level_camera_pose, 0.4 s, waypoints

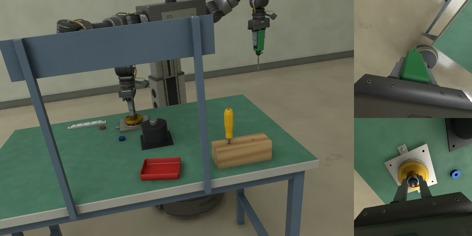R -259 507 1262, 0 100 -1, 1 -1 -100, 28. L 405 321 1612, 0 100 0, -87 0 -50, 42. Base. Camera 575, -4 41 91, 99 10 0
R435627565500600499501499400028 L601580653500600500413500450042 B500500500

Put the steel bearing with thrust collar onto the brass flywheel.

R435628566500600499567499426020 L601580653500600500413500450030
